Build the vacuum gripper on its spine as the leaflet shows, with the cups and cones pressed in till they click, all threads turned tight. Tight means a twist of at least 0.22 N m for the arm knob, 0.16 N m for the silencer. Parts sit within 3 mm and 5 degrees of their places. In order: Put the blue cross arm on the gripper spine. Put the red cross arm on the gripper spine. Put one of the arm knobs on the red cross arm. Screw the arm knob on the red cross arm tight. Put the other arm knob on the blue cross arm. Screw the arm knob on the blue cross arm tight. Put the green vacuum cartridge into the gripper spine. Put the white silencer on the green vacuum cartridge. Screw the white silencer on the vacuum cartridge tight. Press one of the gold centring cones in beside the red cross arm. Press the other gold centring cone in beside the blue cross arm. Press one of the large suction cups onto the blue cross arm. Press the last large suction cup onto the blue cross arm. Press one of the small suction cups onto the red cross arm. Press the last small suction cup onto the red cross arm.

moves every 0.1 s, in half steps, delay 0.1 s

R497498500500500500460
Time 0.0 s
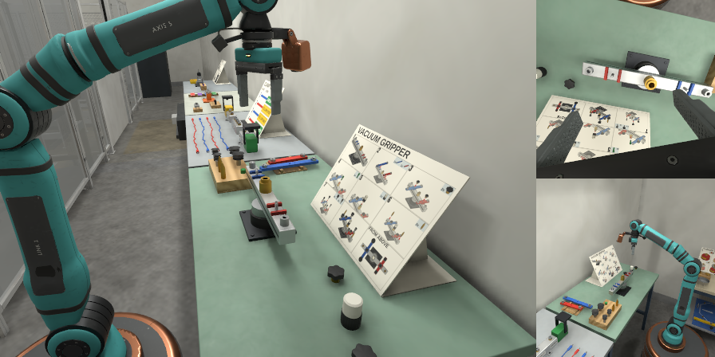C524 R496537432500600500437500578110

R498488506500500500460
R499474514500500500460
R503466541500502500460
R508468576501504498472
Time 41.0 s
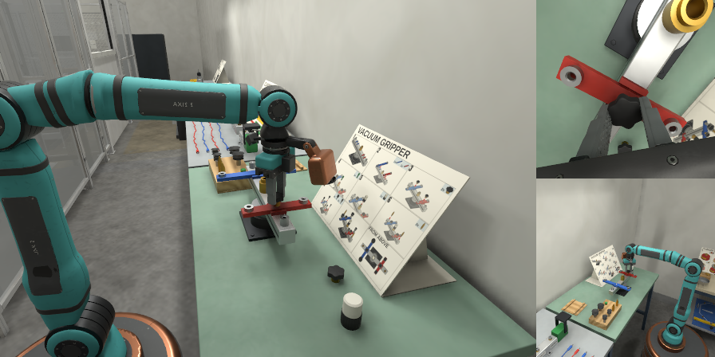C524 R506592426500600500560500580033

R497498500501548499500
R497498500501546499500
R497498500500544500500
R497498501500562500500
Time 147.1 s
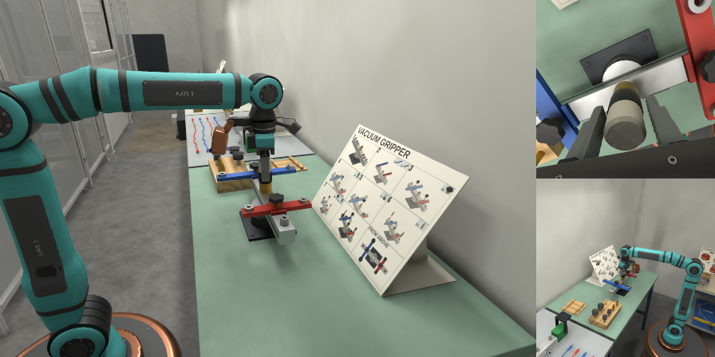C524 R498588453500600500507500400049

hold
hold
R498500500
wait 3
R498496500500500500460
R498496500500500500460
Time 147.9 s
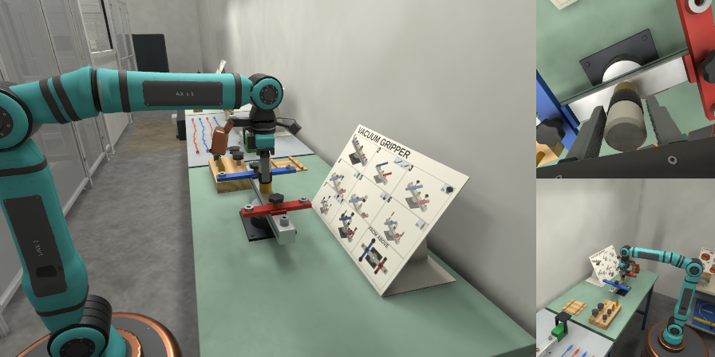C524 R498589453500600500507500400049

R498498500500500500460
R498498500500500498490
R498498500500508498490
R498498500500546500490
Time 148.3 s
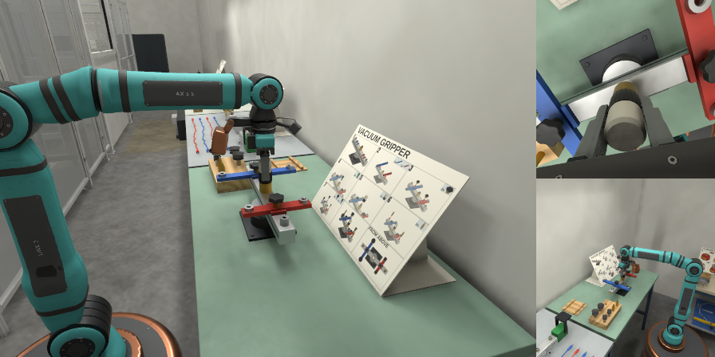C524 R498588453500600500507500400036

R498498500500588500500
R498498500500622500500
R498498498500634500500
R497498499500638500500
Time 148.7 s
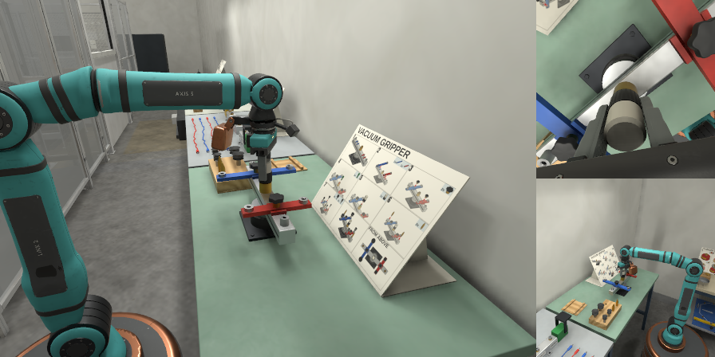C524 R498588454500600500468500405036

R497498499500638500500
R499498499500638500500
R497498498500638500500
R496498498500638500500
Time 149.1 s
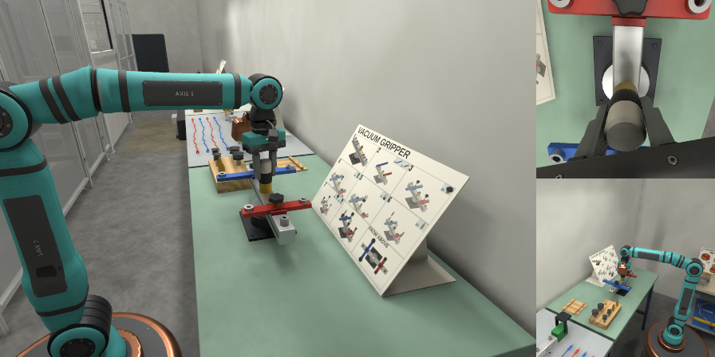C524 R498589454500600500409500459036

R497498497500638500500
R496498498500638500500
R496498499500638500500
R497498497501638502500
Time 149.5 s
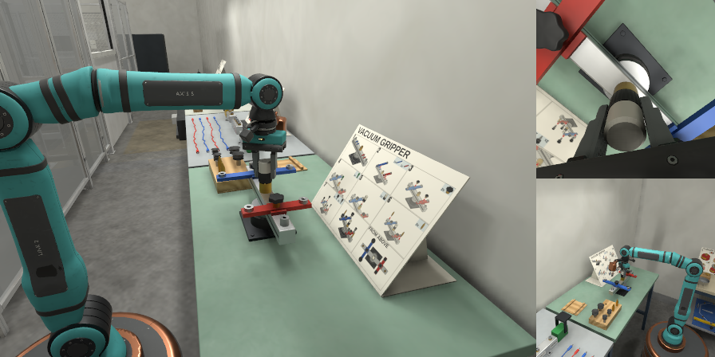C524 R499589454500600500407500538036

R496498498501638502500
R496498499501638501500
R496498500500638500500
R496498499500638500500
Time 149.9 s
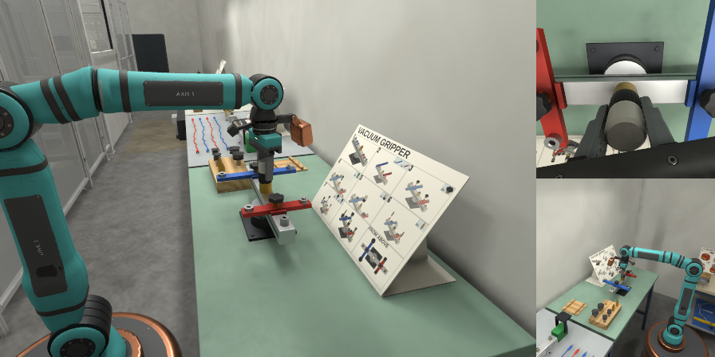C524 R499589453500600500464500593036

R496498499500638500500
R496498498500638500500
R496498499500636500500
R496498500500636500500
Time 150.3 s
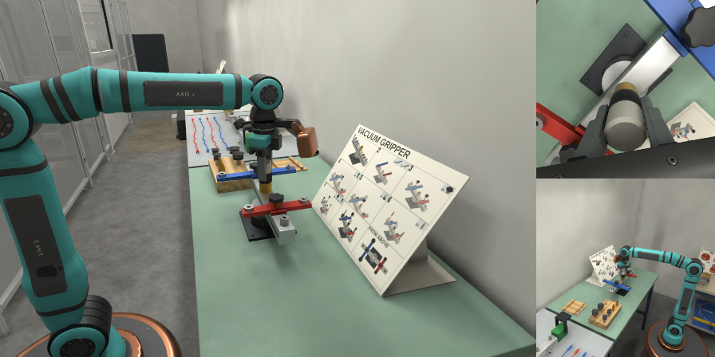C524 R499589453500600500544500590036

R496498501500632500500
R497496500500608500500
R496496500500580500500
R496496500500556500500
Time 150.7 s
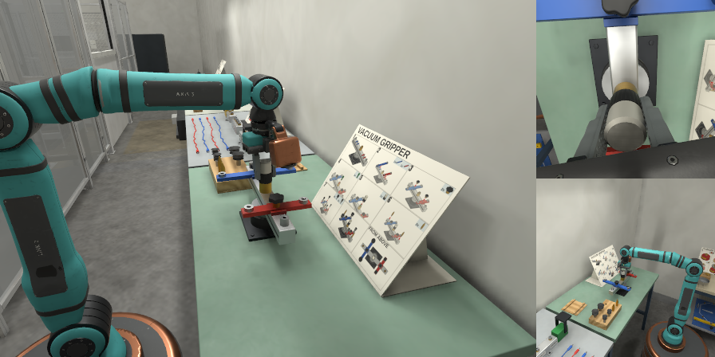C524 R499589453500600500594500534036

R496496501500548500500
R496496501500546500500
R496496500500550500500
R496496500500574500500
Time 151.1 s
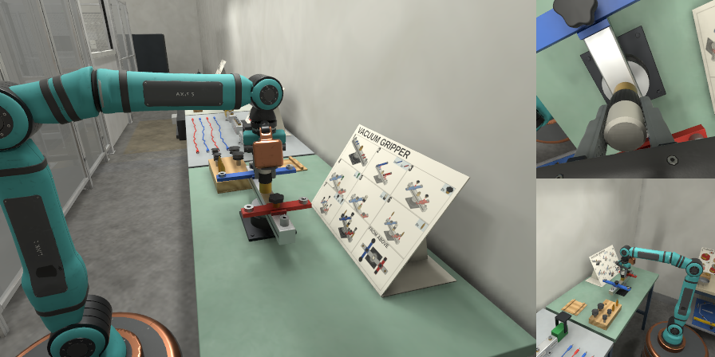C524 R499589453500600500600500503036

R496496500500604500500
R496496501500628500500
R498496501500628500500
R498496501500592500500
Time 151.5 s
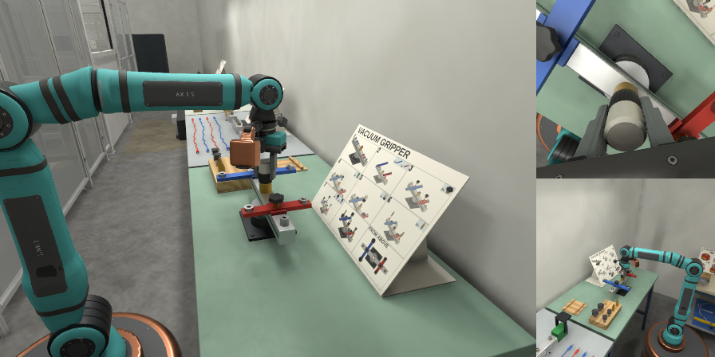C524 R498589453500600500587500451036

R497496500500548500500
hold
hold
hold
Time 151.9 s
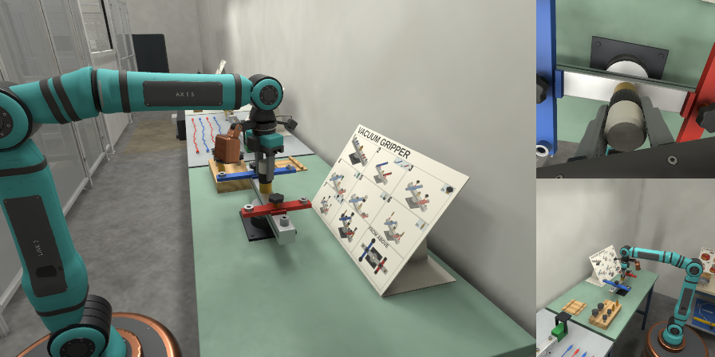C524 R498589453500600500561500421036

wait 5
R497494500500500500513
hold
hold
hold
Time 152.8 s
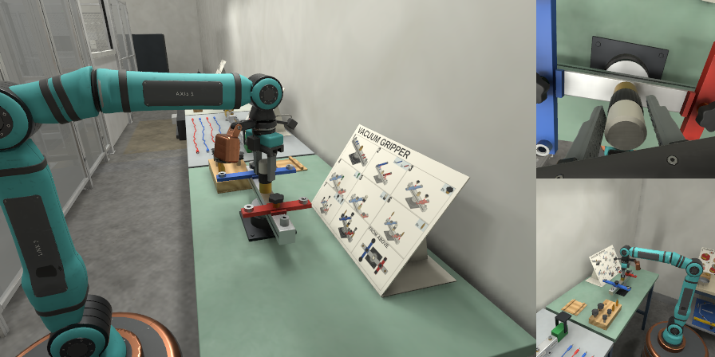C524 R498588453500600500561500421049

R498498499500478500500
R498498499500436500500
R498498499500396500500
R497498500500374500500
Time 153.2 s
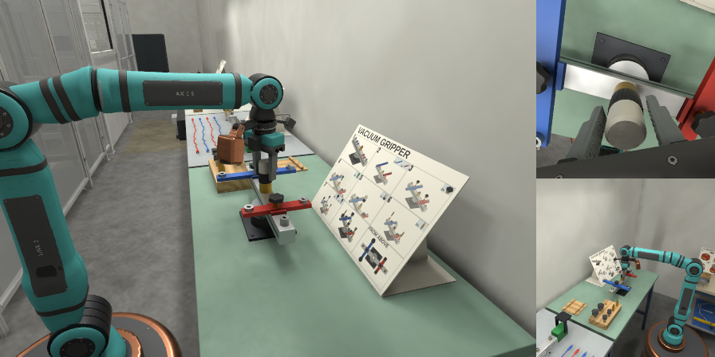C524 R498588453500600500575500434049

R497498500500370500500
R497498499499368498500
R498498500500368498500
R498498500500368498500
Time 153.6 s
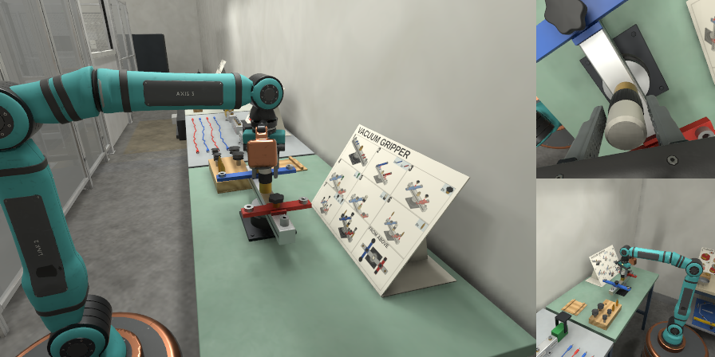C524 R498589453500600500600500505049

R498498500500370500500
R498498499500370500500
R498498499500392500500
R497498500501432499500
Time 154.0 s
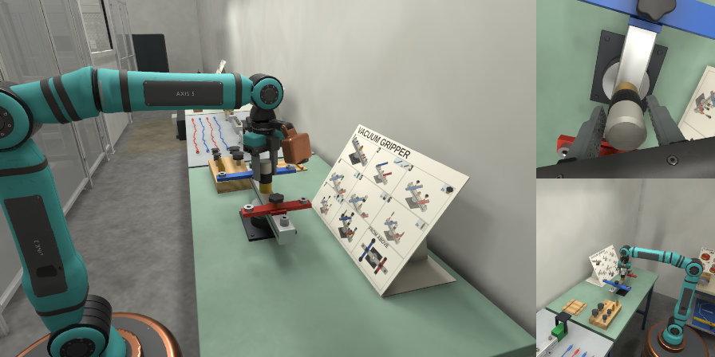C524 R499589453500600499568501574049

hold
hold
hold
hold
hold
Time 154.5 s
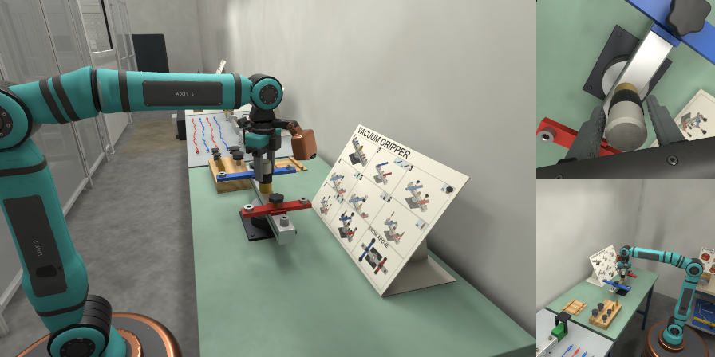C524 R498589453500600500551500586049

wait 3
R497498499500500500460
R497498499500500500460
R497498499500500500460
R497498499500500500490
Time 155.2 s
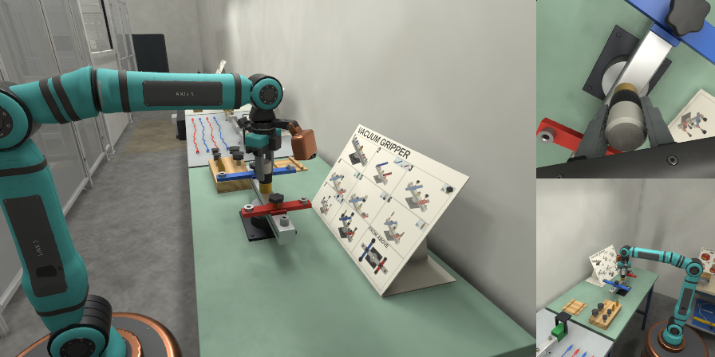C524 R498589453500600500552500586036

R497498499500520500490
R499498498500558500490
R499500498500592500500
R499500498500610500500
R499500499500614500500
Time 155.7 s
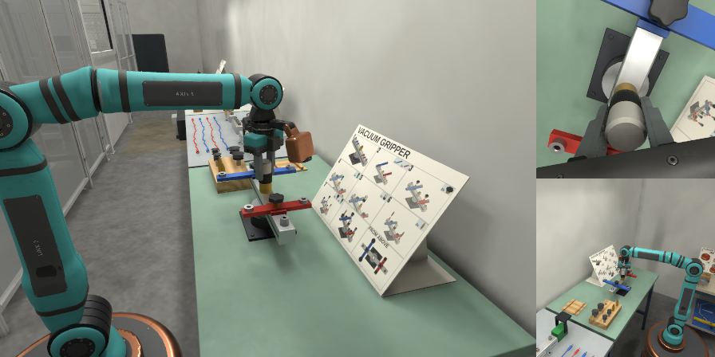C524 R498589454500600500572500569036

R498500499500616500500
R498500499500616500500
R498500499500616500500
R498500498500610500500
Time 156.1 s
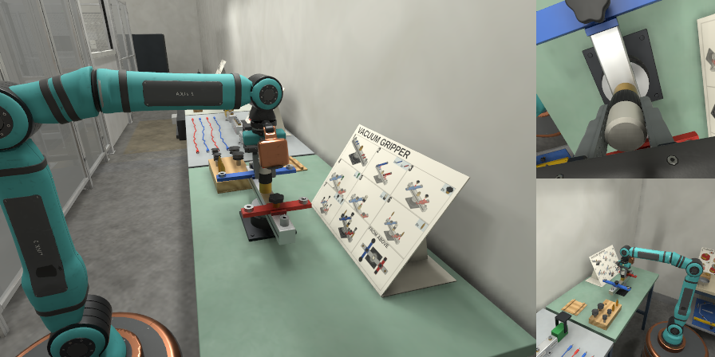C524 R499589454500600500600500509036

R498500498500600500500
R498498499500582500500
R497498499500564500500
R497498499500544500500
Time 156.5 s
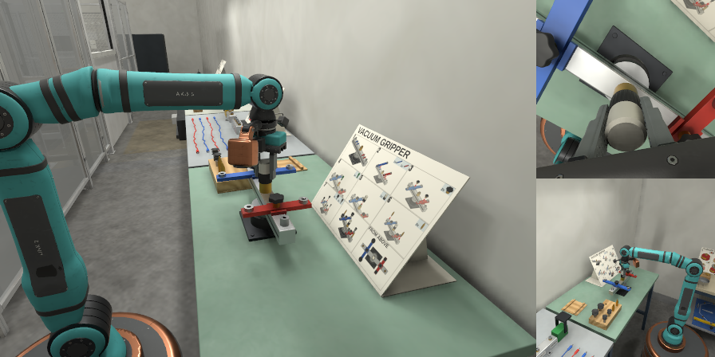C524 R499589454500600500587500451036

R496498498500526500500
hold
hold
hold
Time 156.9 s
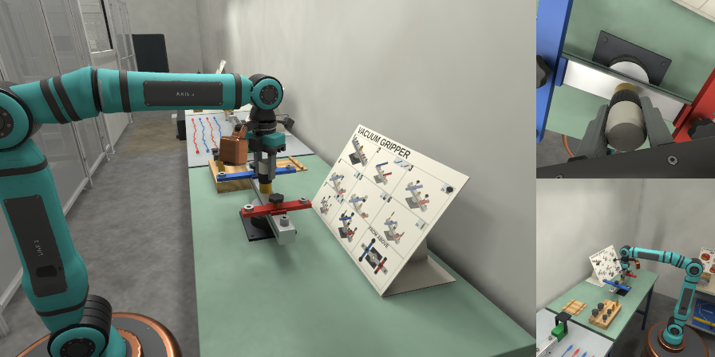C524 R499589454500600500576500435036

R497498500500500500500
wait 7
R497498500500500500514
hold
hold
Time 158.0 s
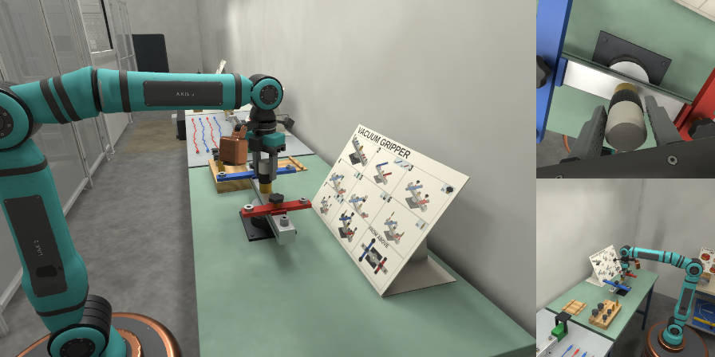C524 R499589454500600500576500435050

R499488498
R499472498
R499446498
R497418500
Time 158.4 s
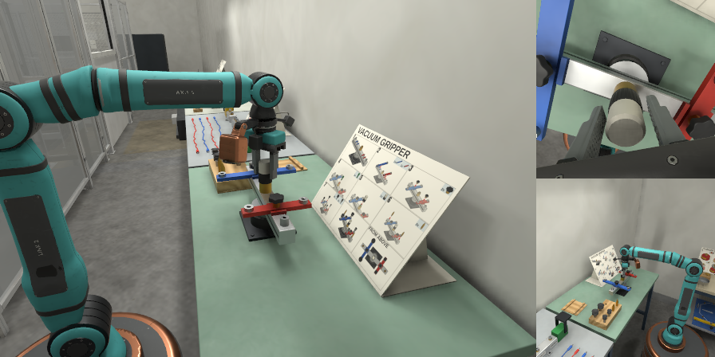C524 R499587453500600500576500435050

R484410519500486500500
R464420550500462500500
R442446580500434500500
R431470599500412500500
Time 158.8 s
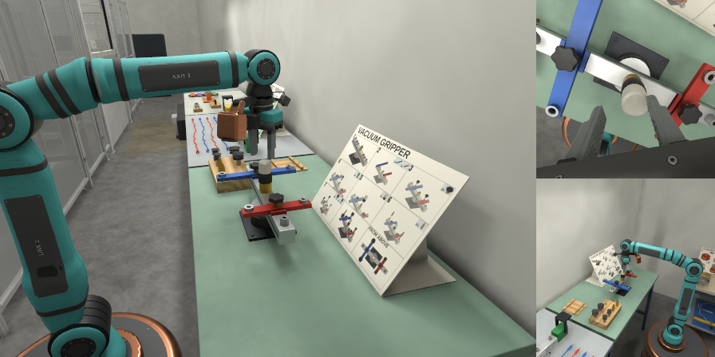C524 R496573458500600500583500444050

R429488603500400500500
R431500599501392502500
R434508595502390501500
R436514590502388502500
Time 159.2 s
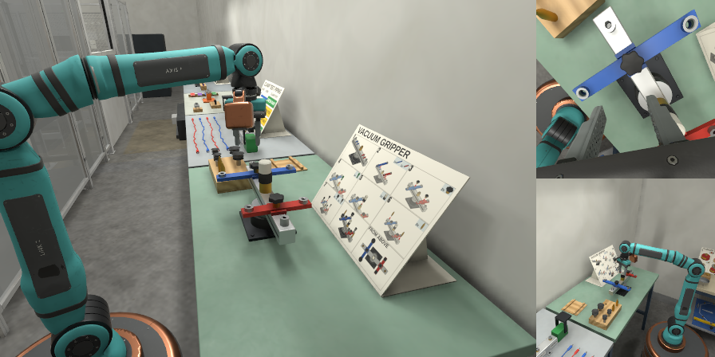C524 R484571475500600499600500499050

R439520588502388500500
R440526584502390500500
R442532584503390499500
R440538585503390499500
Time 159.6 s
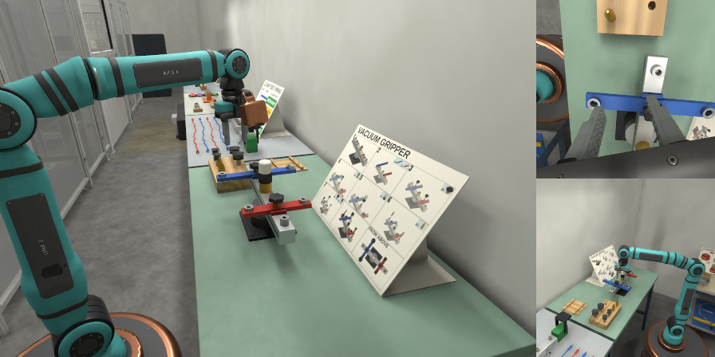C524 R474575490500600499580501561050

R440548585503390500500
R439558587500392500500
R444570580500402500500
R451578571502418499500
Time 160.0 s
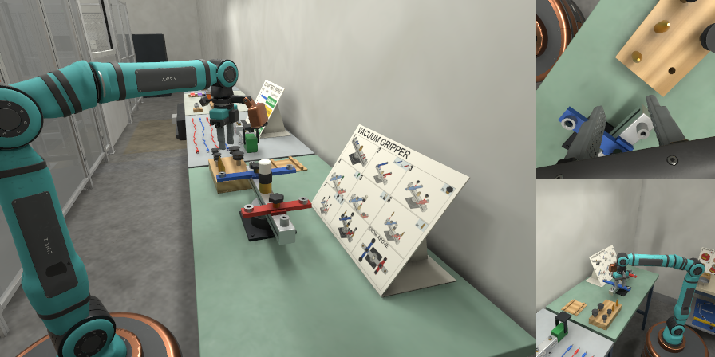C524 R464583505500600499527501596050

R465574550502442502500
R480562528502468502500
R492542510502486500500
hold
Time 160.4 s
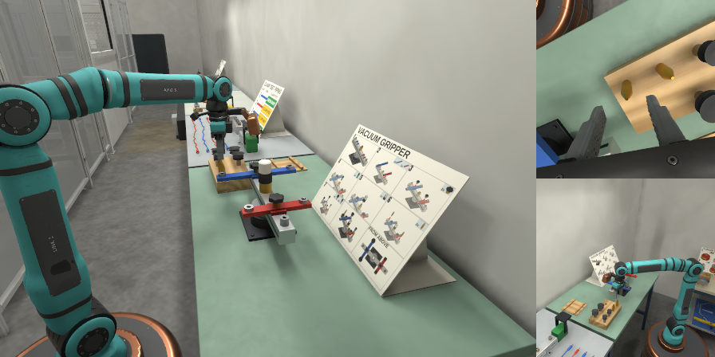C524 R459596513500600499494501600050

R498506498
hold
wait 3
R500498496
hold
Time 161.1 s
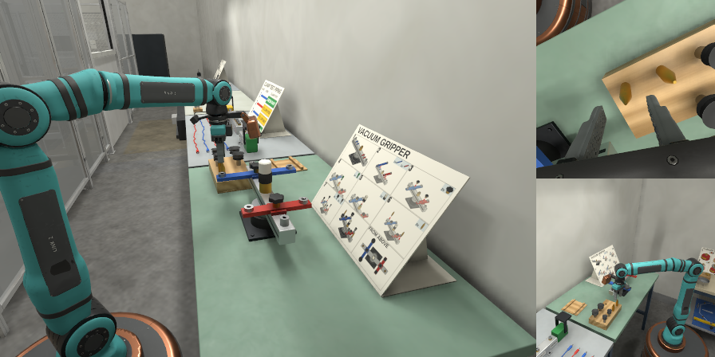C524 R459597514500600500493500600050

hold
hold
R500500498500500500484
R500510500
R500522500
